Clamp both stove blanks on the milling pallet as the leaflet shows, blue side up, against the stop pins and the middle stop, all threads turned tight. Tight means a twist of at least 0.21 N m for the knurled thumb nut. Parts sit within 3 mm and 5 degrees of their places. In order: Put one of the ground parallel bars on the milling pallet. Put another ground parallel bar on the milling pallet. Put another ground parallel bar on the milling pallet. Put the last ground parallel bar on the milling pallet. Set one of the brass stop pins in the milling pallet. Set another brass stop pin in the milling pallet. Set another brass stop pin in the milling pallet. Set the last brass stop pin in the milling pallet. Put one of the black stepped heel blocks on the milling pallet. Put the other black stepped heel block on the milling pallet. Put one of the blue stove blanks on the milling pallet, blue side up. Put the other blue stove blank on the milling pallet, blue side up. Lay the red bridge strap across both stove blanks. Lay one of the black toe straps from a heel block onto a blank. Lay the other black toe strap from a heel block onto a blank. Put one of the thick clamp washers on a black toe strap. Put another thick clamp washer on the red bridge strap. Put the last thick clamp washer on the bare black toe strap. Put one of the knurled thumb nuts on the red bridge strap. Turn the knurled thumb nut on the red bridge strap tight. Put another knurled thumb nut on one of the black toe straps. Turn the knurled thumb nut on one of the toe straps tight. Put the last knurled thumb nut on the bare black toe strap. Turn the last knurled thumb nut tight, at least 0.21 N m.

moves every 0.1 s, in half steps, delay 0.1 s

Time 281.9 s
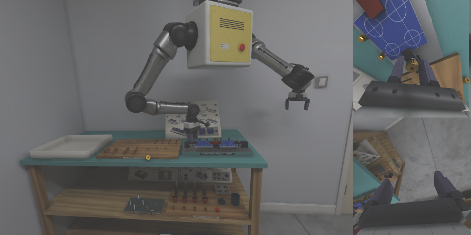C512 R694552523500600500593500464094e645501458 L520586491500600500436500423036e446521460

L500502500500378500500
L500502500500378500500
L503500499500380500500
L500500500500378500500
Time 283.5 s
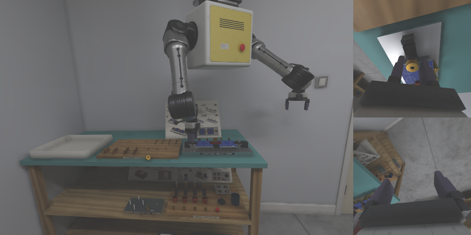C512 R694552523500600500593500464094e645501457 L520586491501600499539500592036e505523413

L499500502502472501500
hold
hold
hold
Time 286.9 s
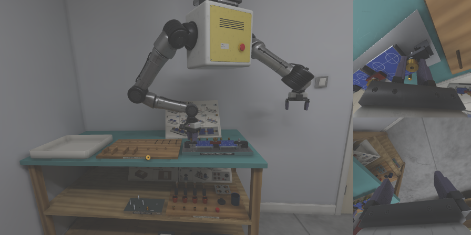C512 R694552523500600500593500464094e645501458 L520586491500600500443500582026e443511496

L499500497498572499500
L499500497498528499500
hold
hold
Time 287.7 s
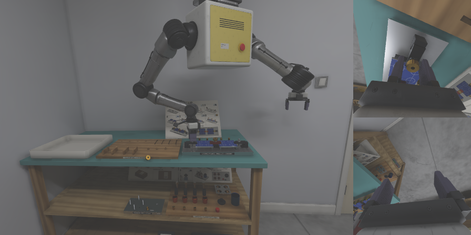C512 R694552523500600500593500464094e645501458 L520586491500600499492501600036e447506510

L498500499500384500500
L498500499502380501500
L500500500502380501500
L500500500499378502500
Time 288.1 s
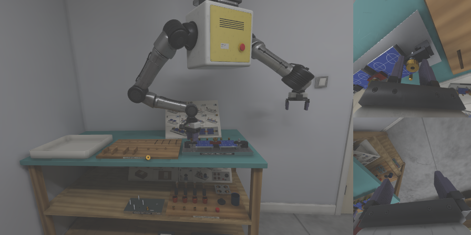C512 R694552523500600500593500464094e645501458 L520586491501600500427501569036e443512492

L500500500500380500500
L500500500500380500500
L501500498502380501500
L500500500502380501500
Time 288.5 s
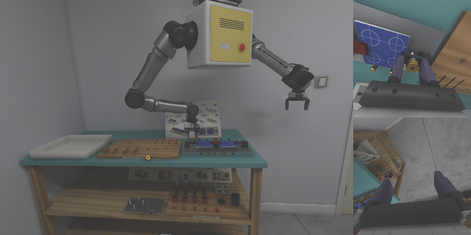C512 R694552523500600500593500464094e645501458 L520586491501600499401501489036e443518473

L500500500500380500500
L500500500500380500500
L502500501499380502500
L500502500499380502500
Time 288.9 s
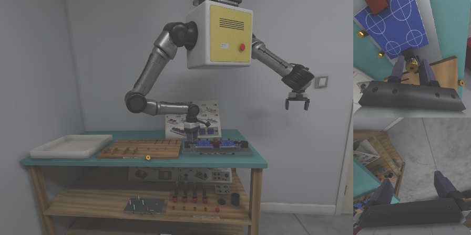C512 R694552523500600500593500464094e645501458 L520586491501600500443500418036e448521457

L500502500502380501500
L500500500502380501500
L501500498500380500500
L500500500500380500500
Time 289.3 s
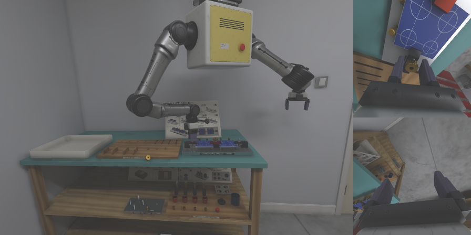C512 R694552523500600500593500464094e645501458 L520586491500600500525500403036e456524442

L500500500500380500500
L500500500499380502500
L502500501499378502500
L502500501499384502463
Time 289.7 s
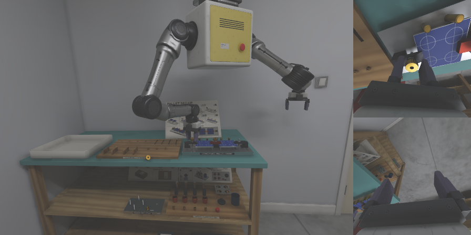C512 R694552523500600500593500464094e645501458 L520586491501600499589499455036e468525429

L500500500502412501500
L498500499502444501500
L498500499502474501500
L500500500500492500500
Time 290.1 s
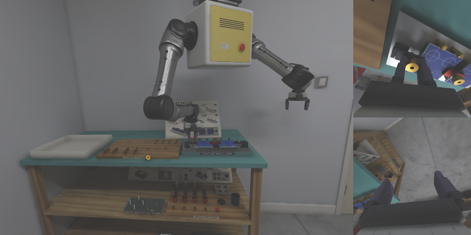C512 R694552523500600500593500464094e645501458 L520586491500600500598500518027e481525421

hold
hold
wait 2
L502498501500550500500
L502498501502600501500
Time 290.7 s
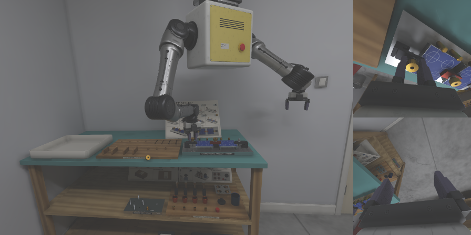C512 R694552523500600500593500464094e645501458 L520586491500600500598500522027e482525420

L501498503500624500500e411502561
L503498502500626500500
L503498502500628500500
L503498502500628500500
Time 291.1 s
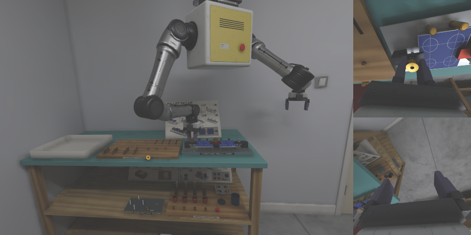C512 R694552523500600500593500464094e645501458 L519586491500600500585500448026e467525431

L504498501500626500500
L504498501501626498500
L504498501499626497500
L506498499498628499500
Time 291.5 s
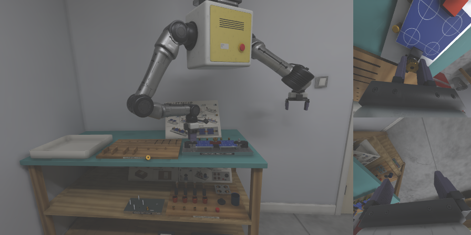C512 R694552523500600500593500464094e645501458 L519586491499600500513500401026e455524444

L506498499498628499500
L506498499498628499500
L504498498498626499500
L504498498498626499500e474480589
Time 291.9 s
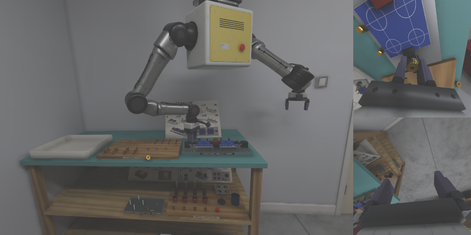C512 R694552523500600500593500464094e645501458 L519586492499600500431500428026e447521459

L504498498498626499500
L502498497498626499500
L502498497497626501500
L502498497499626502500
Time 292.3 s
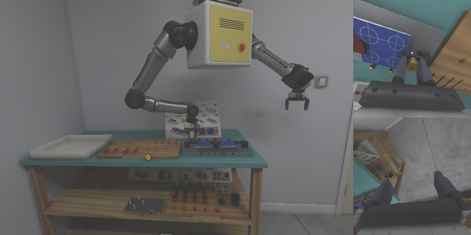C512 R694552523500600500593500464094e645501458 L520587492500600501400500509026e443517477

L502498497500626500500
L502498497500624500500
L501498496500624500500
L499498497499616502510
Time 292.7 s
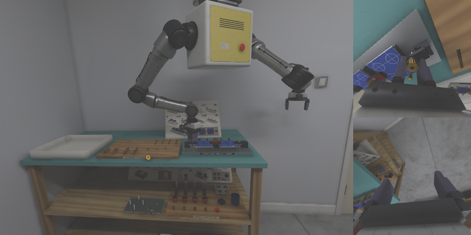C512 R694552523500600500593500464094e645501458 L520587492500600501444500583026e444511497

L499498497499576502500
L498498499500530500500
hold
hold
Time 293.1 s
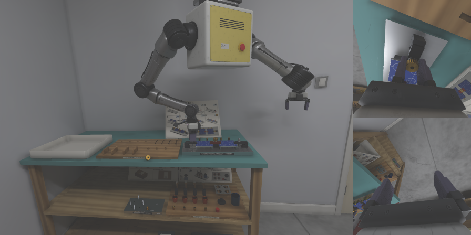C512 R695552523500600500593500464094e645501458 L520587491500600500497500600026e449506512

hold
L502500501500492500500
L502500501500450500500
L502500501500404500500e471534411
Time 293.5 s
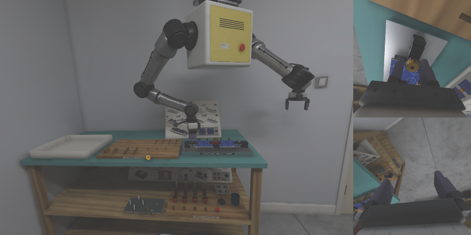C512 R694552523500600500593500464094e645501458 L520586491500600500496500600036e448506512

L499500497500380500500
L498500499500376500500
L499500502500374500500
L500502500502374501500
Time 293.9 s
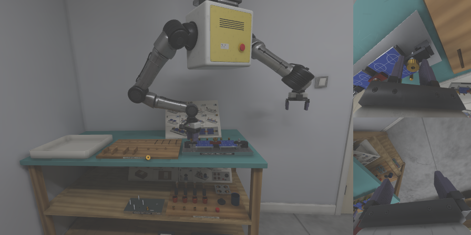C512 R694552523500600500593500464094e645501458 L520586491500600500428500570036e443513492

L500502500502374501500
L500500500502376501500
L499500502500376500500
L500500500500376500500
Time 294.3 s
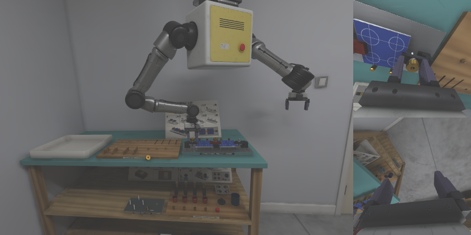C512 R694552523500600500593500464094e645501458 L520586491500600500401500488036e443518473

L500500500502374501500
L501500498502376501500
L501500498502376501500
L500500500502376501500
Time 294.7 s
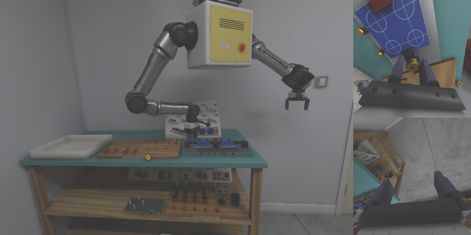C512 R694552523500600500593500464094e645501458 L520586491500600500447500415036e448522456

L500500500500376500500
L502500501500376500500
L502500501502374501500
L502500501502376501500
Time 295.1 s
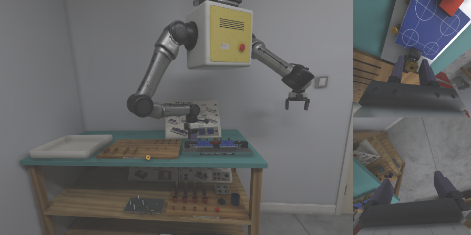C512 R694552523500600500593500464094e645501458 L520586491500600499532499405036e457524441

L500500500502376501500
L500500500500380500463
L501500498500408500500
L500500500500442500500
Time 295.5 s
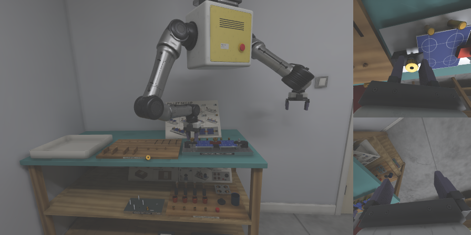C512 R694552523500600500593500464094e645501458 L520586491500600500593500464036e470525428

L499500502502474501500
hold
hold
hold
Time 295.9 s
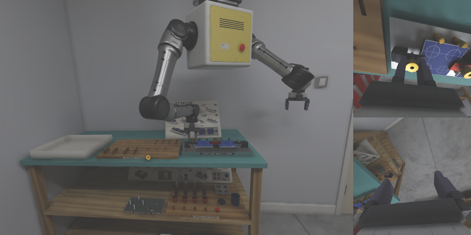C512 R694552523500600500593500464094e645501458 L520586491500600500600500490027e475525424

hold
L503500499500548500500
L503500499500596500500
L503500499500622500500
L503500499500624500500
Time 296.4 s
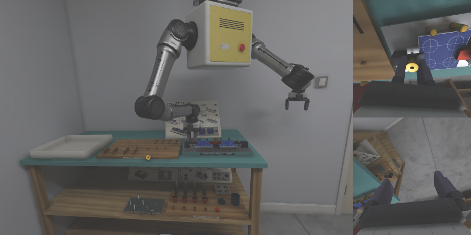C512 R694552523500600500593500464094e645501458 L519586491500600500587500450027e470525428

L503500499498624499500e434494569
L503500499498622499500
L503502499500622500500
L503502499500612500500
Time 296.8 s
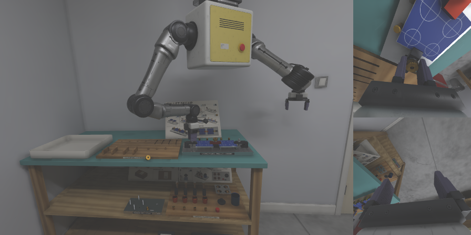C512 R694552523500600500593500464094e645501458 L519586491500600500518500402027e457524442

L503502499498574499500
hold
hold
L503500499500500500500
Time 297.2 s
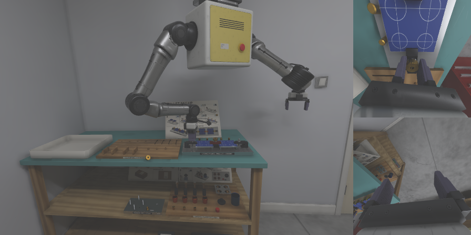C512 R694552523500600500593500464094e645501458 L519586491500600500474500403027e451523451

hold
hold
L504502498500522500500
L504502498500546500500
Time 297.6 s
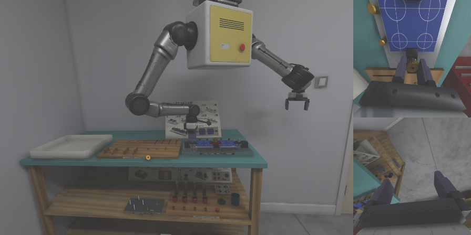C512 R694552523500600500593500464094e645501458 L519586491500600500472500404027e451523451

L504502498499558497500
L504502498499560497500
L504502498498560499500
L504502498500562500500
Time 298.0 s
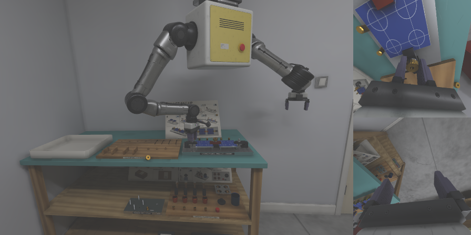C512 R694552523500600500593500464094e645501458 L519586491500600500436500423027e448522457

L504502498500560500500
L504502498500560500500
L504502498500562500500
L504502498498560499500
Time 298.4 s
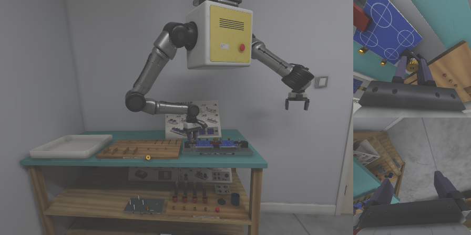C512 R694552523500600500593500464094e645501458 L520587491500600500410500457027e445520464

L504502498498546499500
L504502498500530500500
L501500498500498500500
hold
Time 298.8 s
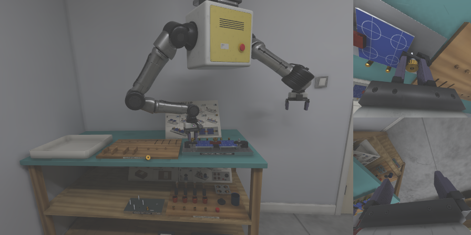C512 R694552523500600500593500464094e645501458 L520587491500600500401500484027e444519471

hold
hold
hold
L501500503500526500500
L501500503501552498500
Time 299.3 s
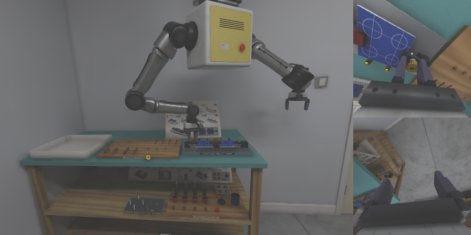C512 R694552523500600500593500464094e645501458 L520587491500600500402500478027e444519470

L501500503501566498500
L502500501500568500500
L502500501500566500500
L502500501500566500500
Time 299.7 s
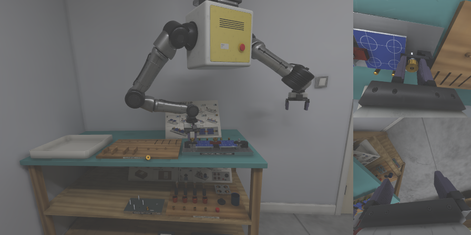C512 R694552523500600500593500464094e645501458 L519587491500600500402500519027e442517478

L502500501501568498500
L502500501501568498500
L502500501500568500500
L502500501500568500500
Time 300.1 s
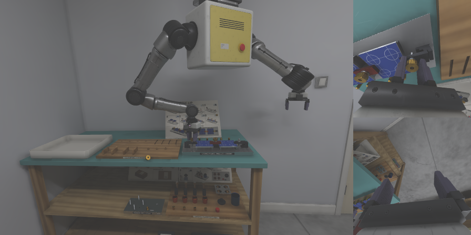C512 R694552523500600500593500464094e645501458 L520587491500600501421500561028e442514488

L500500500498566499500
L500500500499562502500
L500500500499540502500
hold
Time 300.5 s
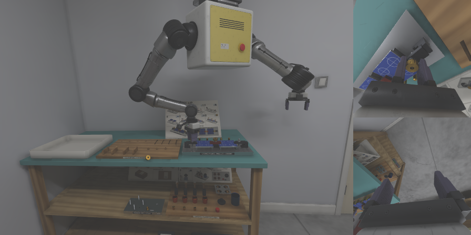C512 R694552523500600500593500464094e645501458 L520587491500600500456500590027e444510500

hold
L500500500500500500510
L500500500500500500509
hold
hold
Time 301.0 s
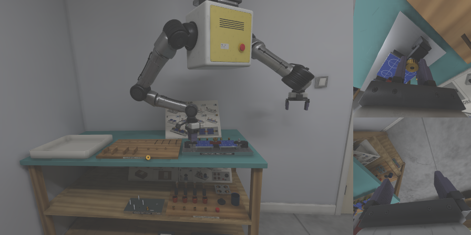C512 R694552523500600500593500464094e645501458 L520587491500600500463500593027e445510502

hold
hold
L500496500
L500480500
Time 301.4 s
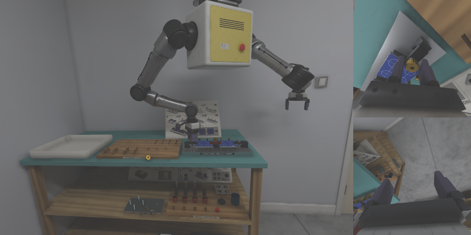C512 R694552523500600500593500464094e645501458 L520587491500600500463500593036e445510502

L497464498500498500500
L483456493503486499500
L467460485504470501508e456488447
L449478475507454500500e441494391
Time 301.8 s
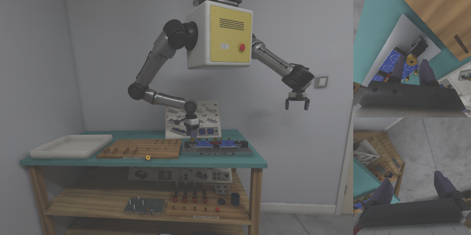C512 R695552523500600500593500464094e645501457 L518579491500600501457499590036e442507502

L436498469509442501500e439490368
L429508466512436501500e444482357
L429508469513434499500e455474359
L427508465511434498500e461464372
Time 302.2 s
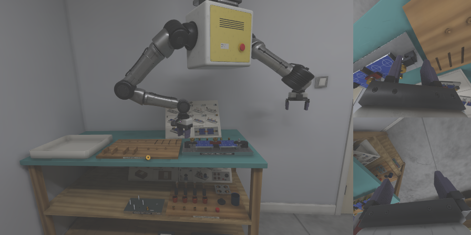C512 R694552523500600500593500464094e645501458 L505578485498600507425494566044e430505478

L426508467512434496500
L428506471513436495500
L430506468513436495500
L429506466514436493500
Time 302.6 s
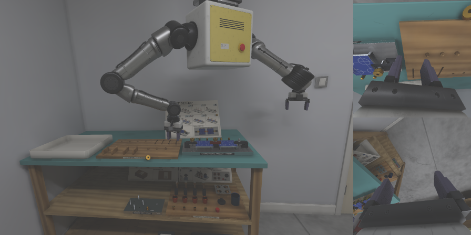C512 R694552523500600500593500464094e645501458 L490580478497599514403493524044e423496455

L430508468513436492500
L429506466514436490500
L429506469514436490500
L429506466515438488500
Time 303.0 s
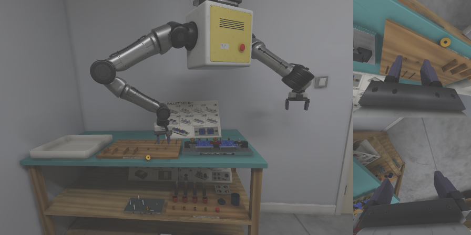C512 R694552523500600500593500464094e645501458 L475581472494597522402499478044e420486439

L431508470514438486500
L432510469514438486500
L437514472514440486500
L451530477512454489500
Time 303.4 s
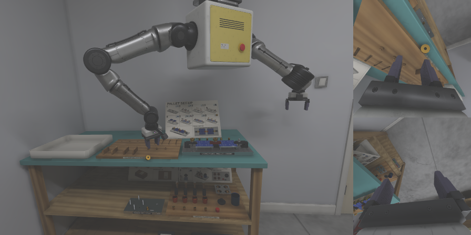C512 R694552523500600500593500464094e645501458 L461583466492595529422512439044e419476430

L463546483508468491500
L482550491503484495500
L492542497
L500524500
